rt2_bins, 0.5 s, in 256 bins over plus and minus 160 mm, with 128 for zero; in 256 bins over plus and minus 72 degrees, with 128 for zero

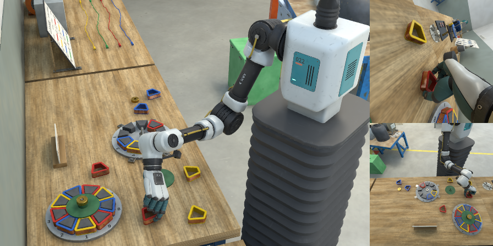R 510 -229 19, 39 -11 -91, 27 96 0, 31, tips 15 14 124, 16 77 125, 6 43 72, -10 41 63, -21 39 58. Base. Camera 1193 579 1093, -59 -57 -57, -69 72 0

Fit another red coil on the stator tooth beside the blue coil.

0 103 82 169 128 128 95 212 128 129 127 128 127 127 128 128 124 128 128 124 128 129 125 128 128 128
